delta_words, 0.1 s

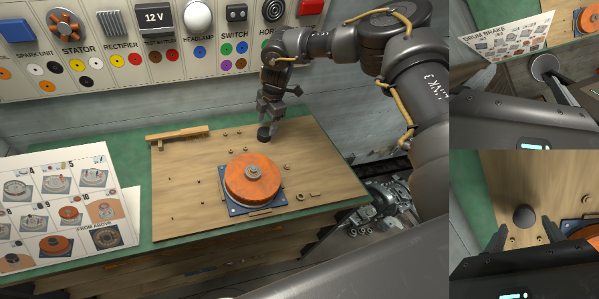R 150 545 567, 0 100 0, 38 0 -92, 71. L -426 135 123, 9 97 20, 96 -4 -26, 110. Base. Head -18 50. Camera 630, 0 77 64, 100 0 0

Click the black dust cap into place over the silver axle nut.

R down 7 L right 0 B500500500
